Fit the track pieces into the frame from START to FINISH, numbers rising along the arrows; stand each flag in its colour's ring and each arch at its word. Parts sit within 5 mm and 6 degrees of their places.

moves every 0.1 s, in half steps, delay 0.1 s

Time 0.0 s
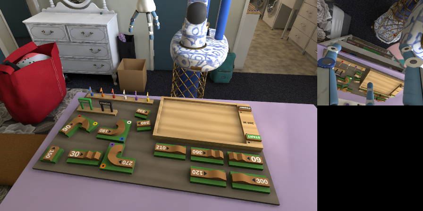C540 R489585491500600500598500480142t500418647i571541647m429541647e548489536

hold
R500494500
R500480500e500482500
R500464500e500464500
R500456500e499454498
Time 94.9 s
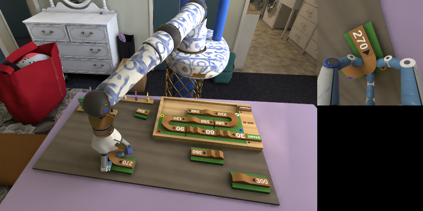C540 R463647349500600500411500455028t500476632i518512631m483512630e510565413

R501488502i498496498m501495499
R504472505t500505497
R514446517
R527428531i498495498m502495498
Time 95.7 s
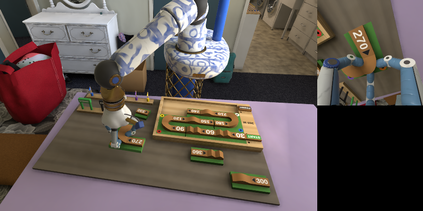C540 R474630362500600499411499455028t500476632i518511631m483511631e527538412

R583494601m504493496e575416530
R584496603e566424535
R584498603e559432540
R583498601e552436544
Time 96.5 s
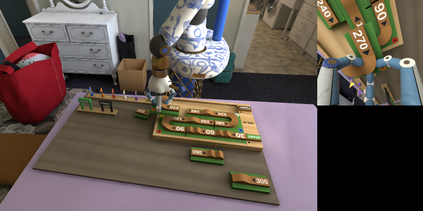C540 R507630404499600499411499455028t500475632i518511631m482511631e553506428

R539530548e500494506
R524524530e496500499
R511512515e497502497
Re499502498
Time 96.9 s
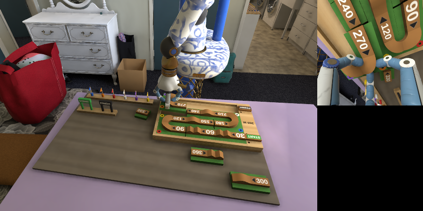C540 R514636413499600500411500455028t500475632i518511631m482511631e553504431

R501500502
hold
R500500500
R501502497502496499500
R503506495504490499500i498492497m502492497
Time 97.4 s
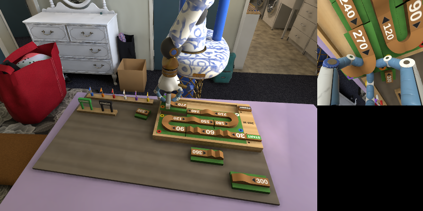C540 R514636413500600500411500455028t500475632i518511631m482511631e553504431

R503510495504492499500
R501512497502496499500
R500512500
R500510500
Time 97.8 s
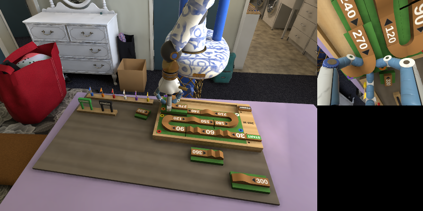C540 R515638413500600502413501451028t500475632i518510631m482510631e553506429

R500510500
R500510500
R498510501
R498510501
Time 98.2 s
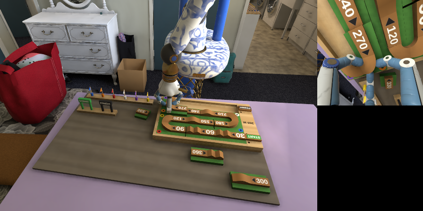C540 R515641412500600502413501451028t500475632i518510631m482510631e552507427

R496510499
R497508499
R499506498
R500504500
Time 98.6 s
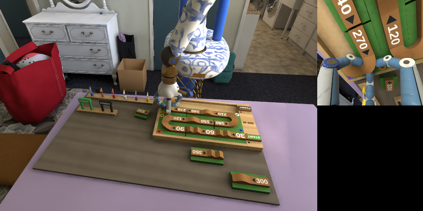C540 R514643412500600503413501451028t500475632i518510631m482510631e551509426

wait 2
Rt500506496i498496498m502496498
Rt500502500i500499500m500499500
Rt500499500i501500500m499500500
R500498500t500498500i502501500m498501500
Rt500497500i502501500
R500494500t500497500i503502500m497502500
R500484500i503502500m497502500
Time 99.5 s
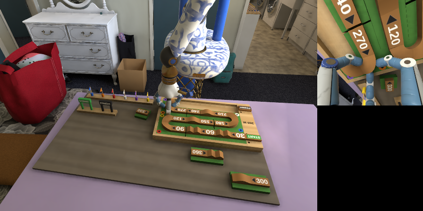C540 R514643412500600502413501451032t500473632i519511631m481511631e550509426

R500472500500498500500t500497500i506503501m494504501
R503456495500494500500i505503501m494503501
R507446489500484500500
R518456479500468500500i503502501
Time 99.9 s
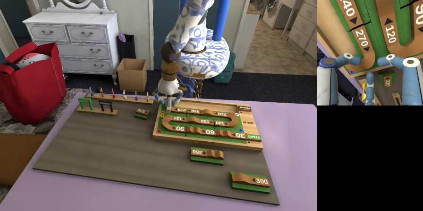C540 R514637412500600502414501449042t500470632i524514632m476514632e553505429

R526476469500454500500e526492515
R534492455500438500500
R538498448500426500500
R541498445500420500500
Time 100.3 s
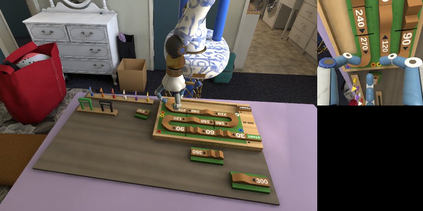C540 R519631406500600502434501425046t500469632i527515632m474515632e558502433

R543500444500418500500
R544500441500418500500
R543500444500420500500
R543500444497420499500
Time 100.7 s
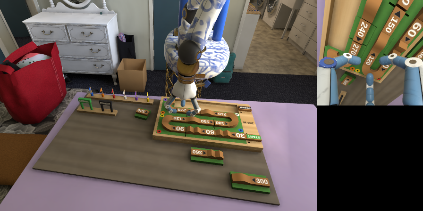C540 R528631394499600502487502401046t500469632i527516632m473515632e559504432

R541500445497420499500e503510489
R540498443499418498500
R543498444500418500500
R541500445500420500500
